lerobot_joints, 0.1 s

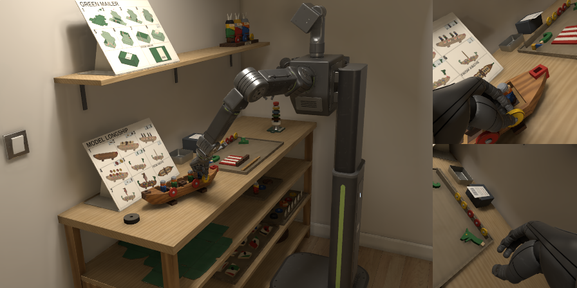R joints 121 98 -121 134 71 -59 27, 402 -327 1095, 0 0 -100, 97 25 0, 18, tips 12 24 105, 20 54 105, 5 55 105, -8 34 55, -18 33 50. L joints -38 105 -15 98 9 19 86, 388 431 921, -6 -22 -97, -93 36 -2, 1, tips 13 -32 105, 19 -47 105, 6 -46 105, -9 -36 47, -18 -35 43. Torso joints 825. Base. Camera -452 1833 1574, 46 -83 -30, -88 -47 -4
{"right_j1.pos": 120.9, "right_j2.pos": 98.2, "right_j3.pos": -121.4, "right_j4.pos": 134.4, "right_j5.pos": 70.8, "right_j6.pos": -58.5, "right_j7.pos": 26.7, "right_grip.pos": 22, "right_thumb_x.pos": 12.4, "right_thumb_y.pos": 23.8, "right_thumb_z.pos": 104.8, "right_index_x.pos": 20.1, "right_index_y.pos": 54.4, "right_index_z.pos": 105.1, "right_middle_x.pos": 5.3, "right_middle_y.pos": 54.6, "right_middle_z.pos": 105.0, "right_ring_x.pos": -8.5, "right_ring_y.pos": 33.6, "right_ring_z.pos": 55.3, "right_little_x.pos": -18.2, "right_little_y.pos": 32.6, "right_little_z.pos": 49.6, "left_j1.pos": -38.2, "left_j2.pos": 104.6, "left_j3.pos": -14.6, "left_j4.pos": 98.1, "left_j5.pos": 9.0, "left_j6.pos": 19.1, "left_j7.pos": 86.0, "left_grip.pos": 2, "left_thumb_x.pos": 12.5, "left_thumb_y.pos": -32.4, "left_thumb_z.pos": 105.0, "left_index_x.pos": 19.5, "left_index_y.pos": -47.0, "left_index_z.pos": 104.9, "left_middle_x.pos": 5.6, "left_middle_y.pos": -46.1, "left_middle_z.pos": 104.9, "left_ring_x.pos": -8.8, "left_ring_y.pos": -35.9, "left_ring_z.pos": 46.8, "left_little_x.pos": -18.3, "left_little_y.pos": -34.8, "left_little_z.pos": 43.0, "t1.pos": 824.6, "forward.pos": 0.0, "left.pos": 0.0, "turn_left.pos": 0.0}

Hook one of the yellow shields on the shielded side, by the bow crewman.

{"right_j1.pos": 120.9, "right_j2.pos": 98.2, "right_j3.pos": -121.4, "right_j4.pos": 134.4, "right_j5.pos": 70.8, "right_j6.pos": -58.5, "right_j7.pos": 26.7, "right_grip.pos": 23, "right_thumb_x.pos": 12.5, "right_thumb_y.pos": 23.8, "right_thumb_z.pos": 104.8, "right_index_x.pos": 20.1, "right_index_y.pos": 54.7, "right_index_z.pos": 105.8, "right_middle_x.pos": 5.3, "right_middle_y.pos": 54.2, "right_middle_z.pos": 105.0, "right_ring_x.pos": -8.5, "right_ring_y.pos": 33.7, "right_ring_z.pos": 55.4, "right_little_x.pos": -18.0, "right_little_y.pos": 32.6, "right_little_z.pos": 49.6, "left_j1.pos": -38.0, "left_j2.pos": 104.0, "left_j3.pos": -14.5, "left_j4.pos": 97.8, "left_j5.pos": 8.8, "left_j6.pos": 19.0, "left_j7.pos": 85.5, "left_grip.pos": 0, "left_thumb_x.pos": 12.6, "left_thumb_y.pos": -45.1, "left_thumb_z.pos": 100.8, "left_index_x.pos": 18.3, "left_index_y.pos": -40.6, "left_index_z.pos": 102.2, "left_middle_x.pos": 4.9, "left_middle_y.pos": -39.7, "left_middle_z.pos": 101.5, "left_ring_x.pos": -9.0, "left_ring_y.pos": -36.1, "left_ring_z.pos": 46.4, "left_little_x.pos": -17.9, "left_little_y.pos": -34.8, "left_little_z.pos": 43.2, "t1.pos": 824.6, "forward.pos": -0.1, "left.pos": 0.1, "turn_left.pos": 0.0}
